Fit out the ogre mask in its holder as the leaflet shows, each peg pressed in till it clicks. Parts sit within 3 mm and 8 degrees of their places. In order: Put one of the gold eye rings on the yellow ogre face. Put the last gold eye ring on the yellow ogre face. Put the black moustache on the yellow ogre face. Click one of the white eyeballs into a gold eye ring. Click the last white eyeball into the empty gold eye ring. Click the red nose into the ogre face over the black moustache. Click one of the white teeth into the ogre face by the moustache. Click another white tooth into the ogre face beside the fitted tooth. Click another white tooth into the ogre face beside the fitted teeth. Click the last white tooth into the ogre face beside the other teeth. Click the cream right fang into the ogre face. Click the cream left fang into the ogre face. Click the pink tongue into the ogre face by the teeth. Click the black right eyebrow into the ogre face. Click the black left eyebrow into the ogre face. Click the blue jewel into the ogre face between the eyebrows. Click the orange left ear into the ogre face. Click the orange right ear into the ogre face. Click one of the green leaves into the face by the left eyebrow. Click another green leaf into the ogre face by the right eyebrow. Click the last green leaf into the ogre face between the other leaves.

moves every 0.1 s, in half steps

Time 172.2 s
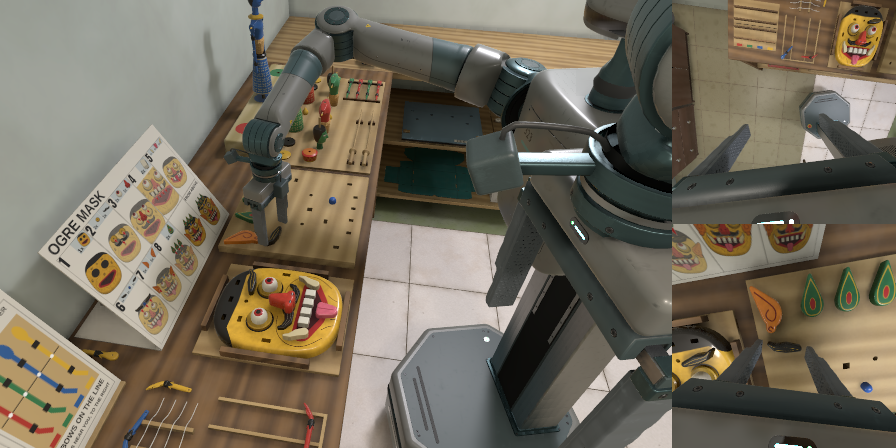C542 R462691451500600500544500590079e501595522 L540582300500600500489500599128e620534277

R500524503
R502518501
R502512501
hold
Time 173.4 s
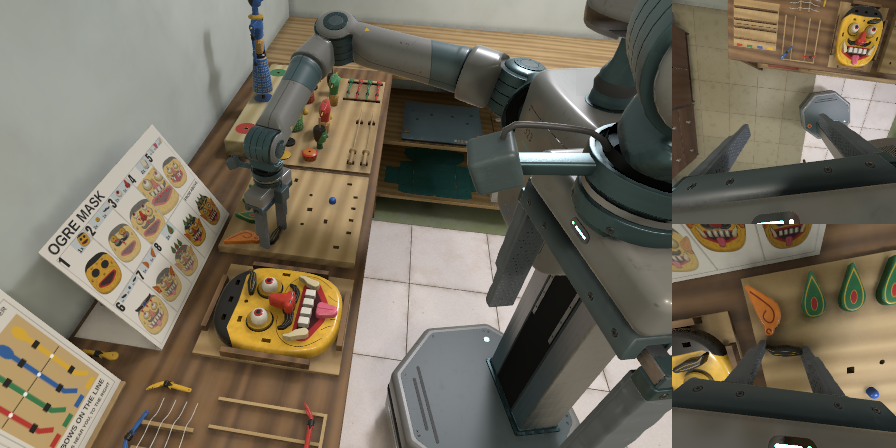C542 R462695452500600500545500590066e501598522 L540582300500600500489500599128e620534277

R502500501500500500490
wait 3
R502488501
R502474501
R500452497
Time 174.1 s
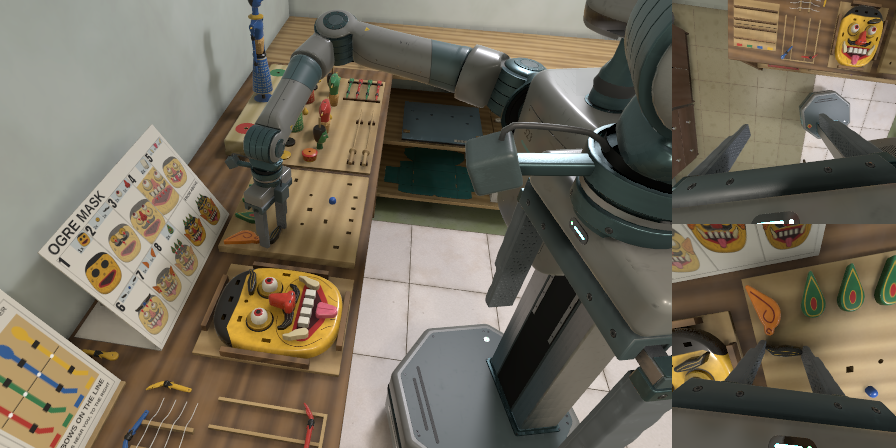C542 R462694452500600500545500590066e501597522 L540582300500600500489500599128e620534277

R500436487
R495426464e489460466
R489424433e478460440
R483434404e467468411
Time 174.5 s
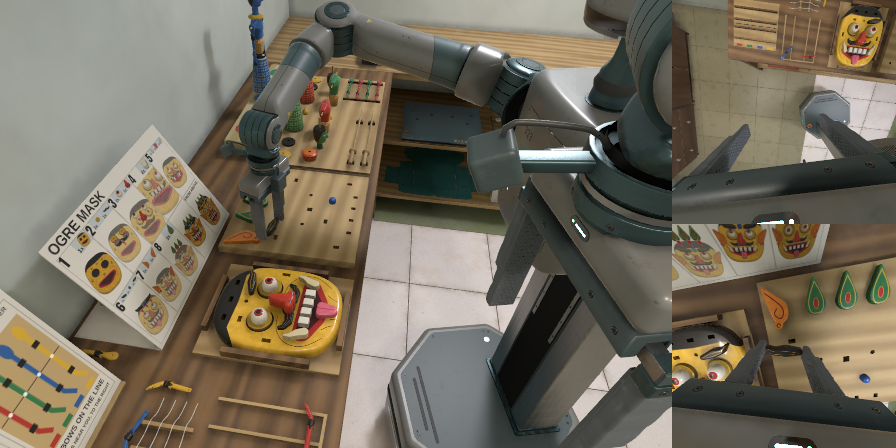C542 R461683446500600500545500590066e500590518 L540582300500600500489500599128e620534277

R478450384e466476397
R477468376
R475478372
R476488370
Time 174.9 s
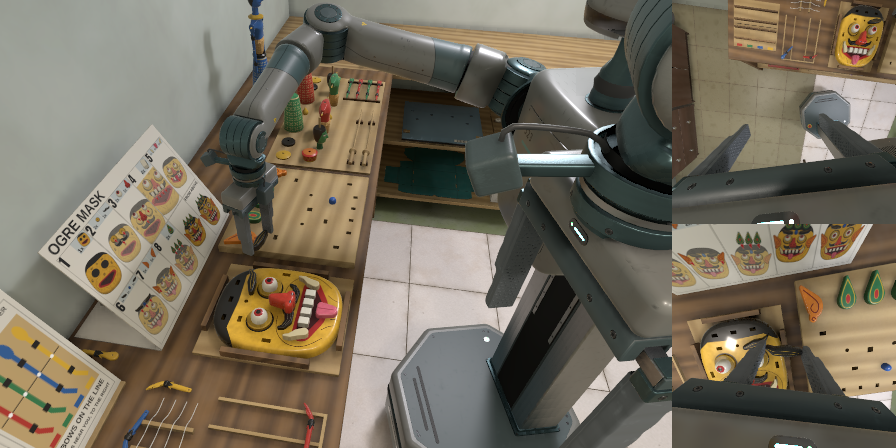C542 R457676425500600500545500589066e494587499 L540582299500600500489500599128e620534277

R478494372
R478500372
R478506372
R479518380
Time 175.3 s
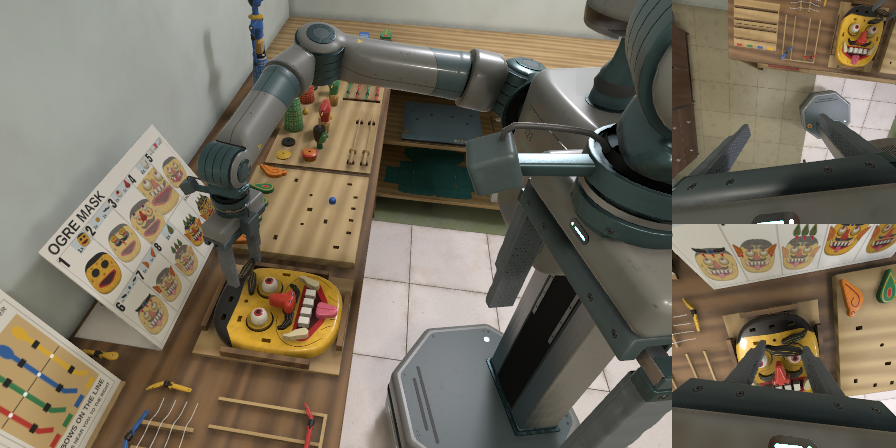C542 R453676402501600500545499589066e491590477 L540582299500600500489500599128e620534277

R481534394
R487550429
R493558464
R497550490
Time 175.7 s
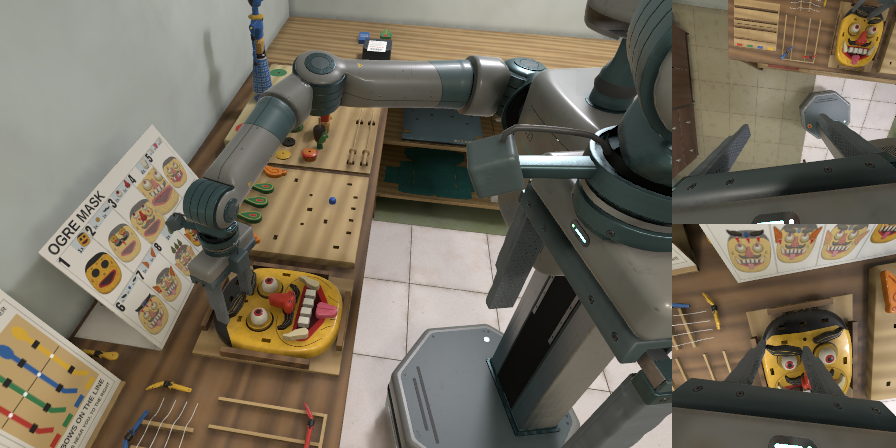C542 R451683387500600500545500590066e491598461 L540582299500600500489500599128e620534277

R500536503e500520490
R500518503
hold
hold
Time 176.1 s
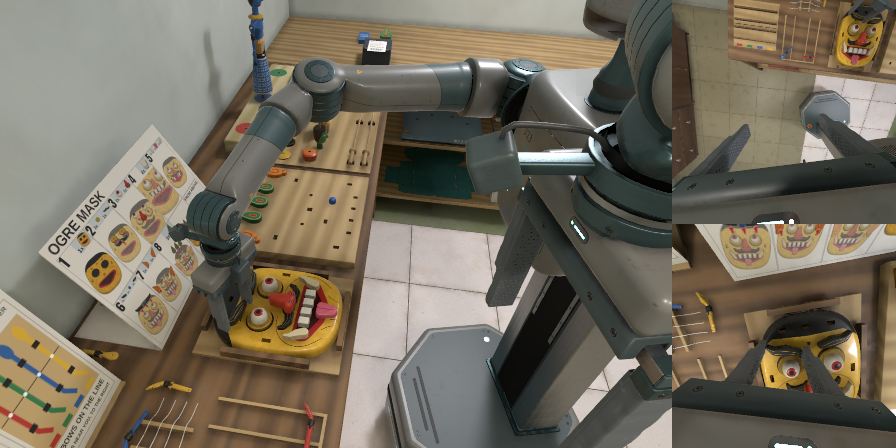C542 R450688387500600500545500590066e491600460 L540582300500600500489500599128e620534277

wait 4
R503498502
hold
hold
R502498504
hold
hold
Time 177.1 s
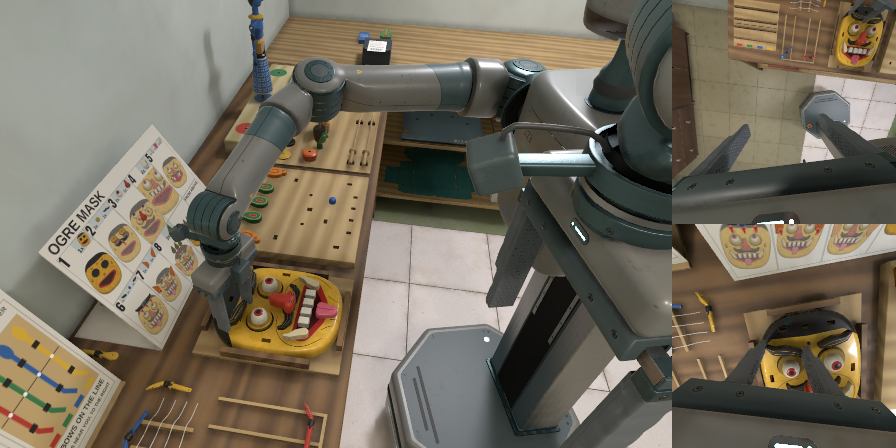C542 R451688388500600500545500590066e491600460 L540582299500600500489500599128e620534277

hold
R502500501
R502504501
R502508501
R502510501
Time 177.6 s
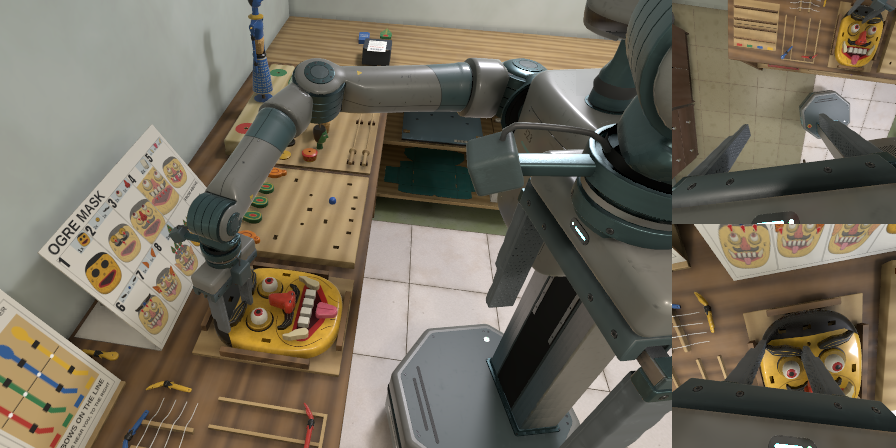C542 R450689388500600500545500590066e491600460 L540582299500600500489500599128e620534277

hold
R503504502
hold
hold
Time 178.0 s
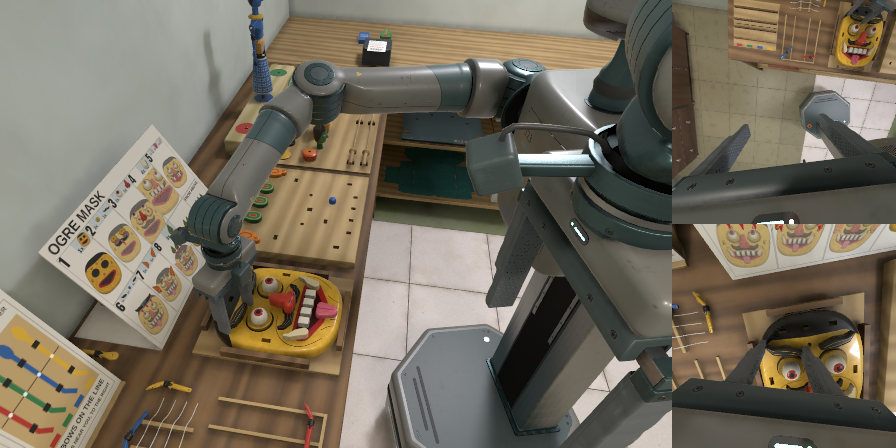C542 R451690387500600500545500590066e491601460 L540582299500600500489500599128e620534277

hold
R502502501
R502506501
R502508501
R502506501500500500510
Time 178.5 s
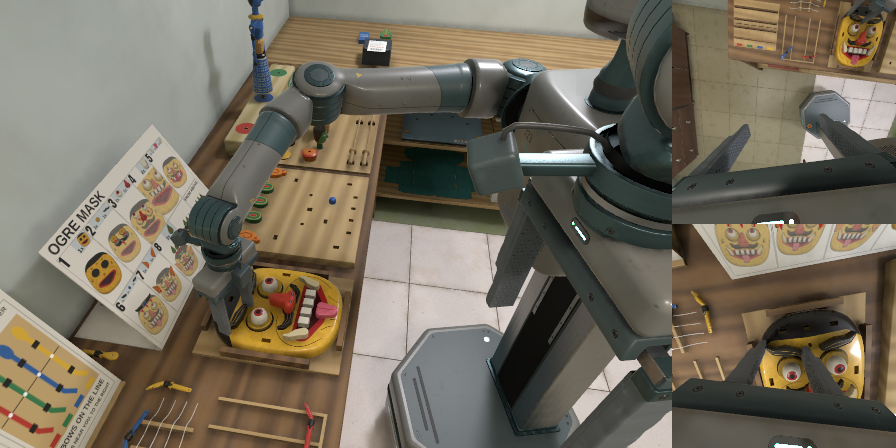C542 R451691387500600500545500590066e491602460 L540582299500600500489500599128e620534277

R503502502500500500505
R503498502
R502486504
R500476503
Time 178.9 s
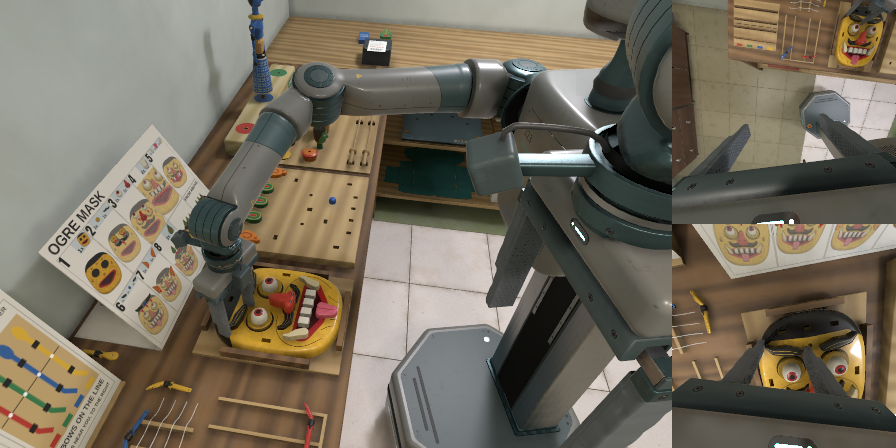C542 R451691387500600500545500590071e491602460 L540582299500600500489500599128e620534277

R500474503
R503482502
R506490505
R509496505
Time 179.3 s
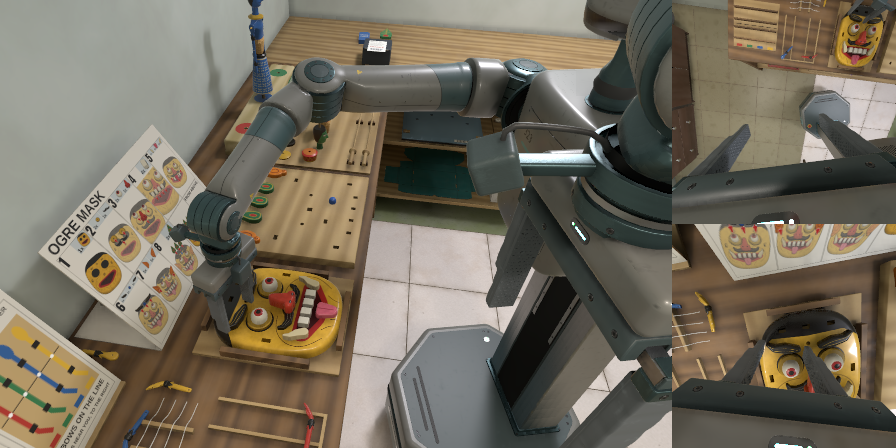C542 R451688388500600500545500590071e491600460 L540582299500600500489500599128e620534277

hold
R505498504
hold
R503498502500500500460
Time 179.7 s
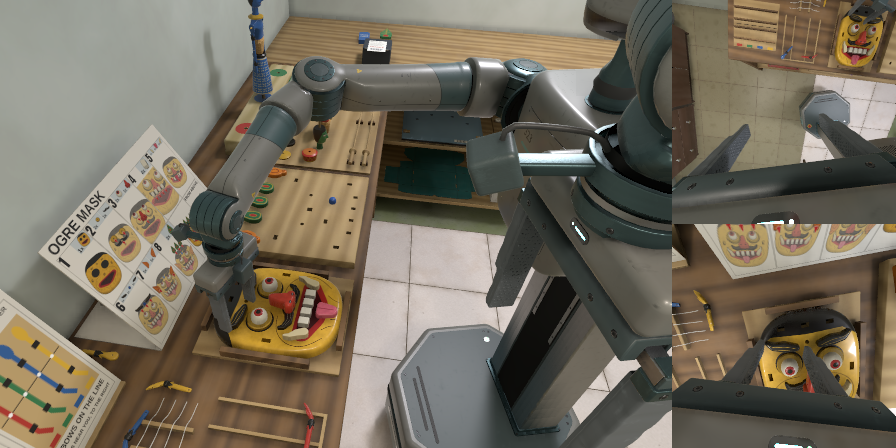C542 R451688388500600500545500590071e491600461 L540582299500600500489500599128e620534277

R503498502500500500460
R503498502500500500460
R502498501500500500475
hold
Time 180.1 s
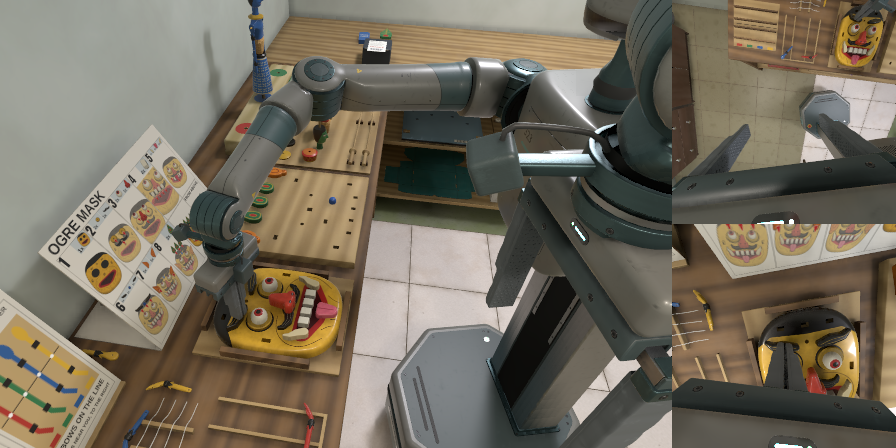C542 R452688388500600500545500590003e491600461 L540582299500600500489500599128e620534277

hold
hold
R502504504
R502510504
R504526505
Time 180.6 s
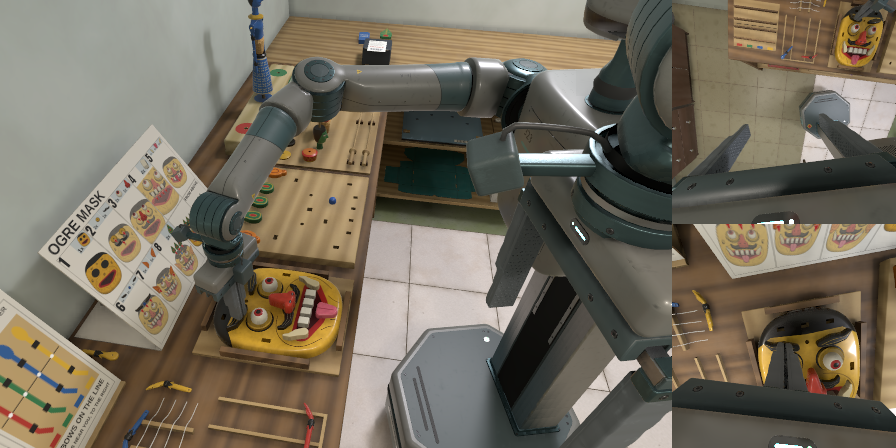C542 R452689388500600500545500590003e491600461 L540582299500600500489500599128e620534277

R505538506
R507540508
hold
hold
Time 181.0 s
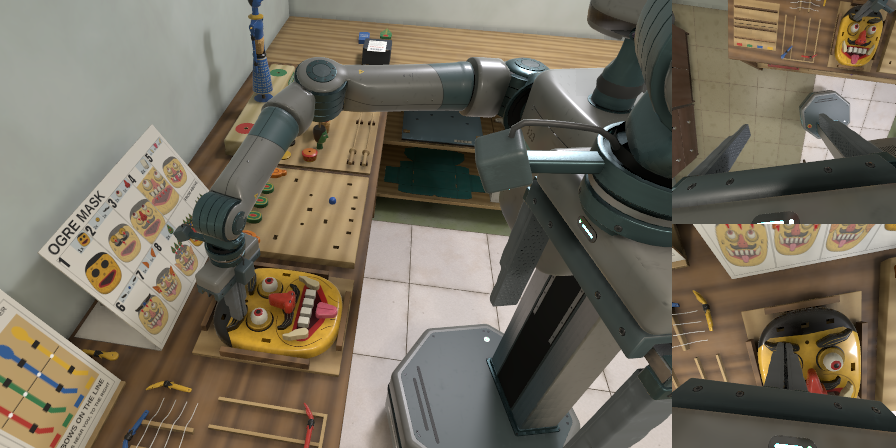C542 R452689388499600499545501589003e491601461 L541582300500600500489500599128e620534277

hold
hold
R507506511501510498500
R509474515501520498500
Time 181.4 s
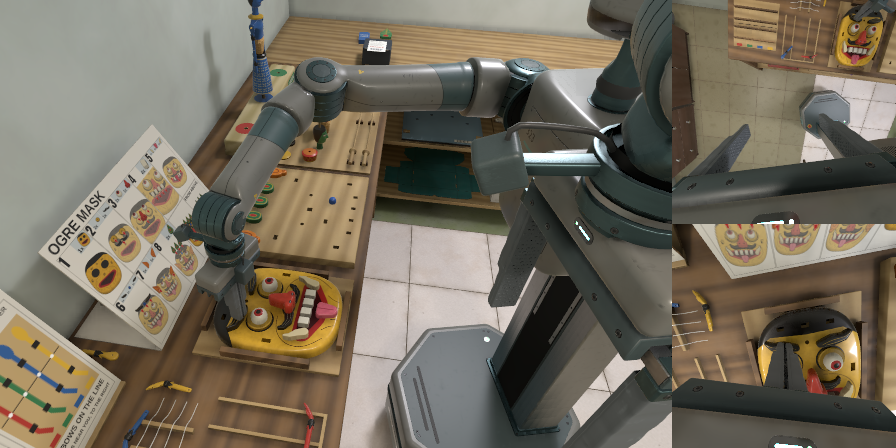C542 R452689388499600499546501589002e491601461 L541582299500600500489500599128e620534277

R519454535501530498500
R528438555500532500505
R544444580500532500500
R552460599500532500506e505452605
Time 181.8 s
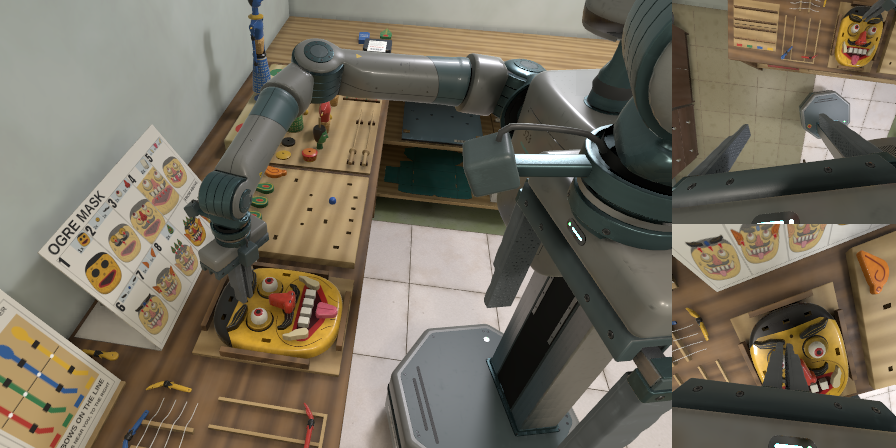C542 R455681396499600500561500579005e491593472 L540582299500600500489500599128e620534277

R555478611498532499500e510456614
R556490617498532499505e515466618
R558496618500532497500
R561498618501532498505
